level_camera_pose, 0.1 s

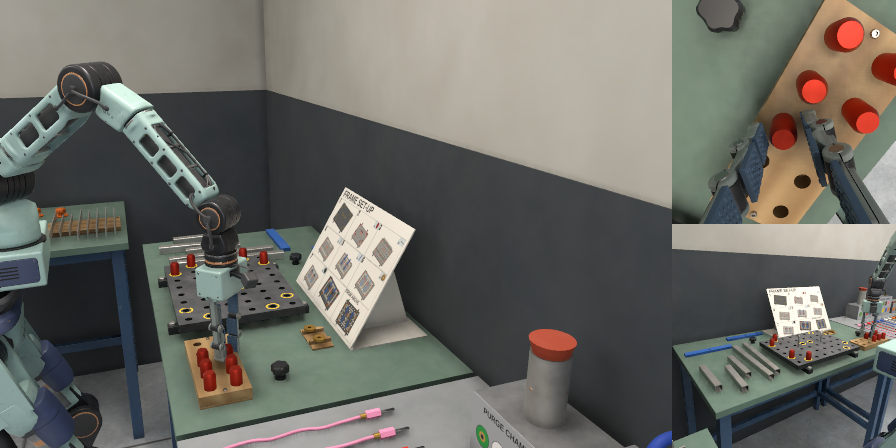R -226 595 1099, 0 100 0, -42 0 -91, 34. Base. Camera 1454, 0 29 96, 100 1 0
R443649525500600500458500409034 B500500500

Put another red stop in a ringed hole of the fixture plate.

R443649525500600500458500409000
